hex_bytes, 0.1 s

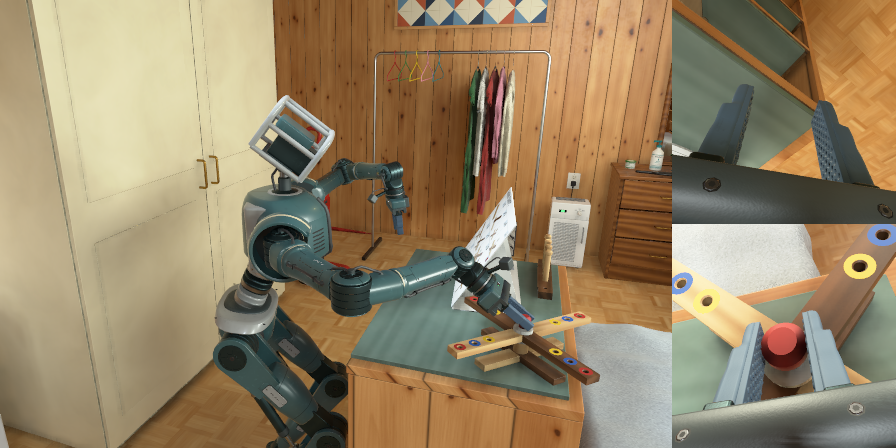R 442 595 1076, 75 59 -30, -37 -1 -93, 28. L 215 585 1728, 14 99 4, -12 -2 99, 44. Base. Camera 1544, 0 31 95, 100 1 0

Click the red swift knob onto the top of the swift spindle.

800800800800800800FDC80080080080080080098D800800800
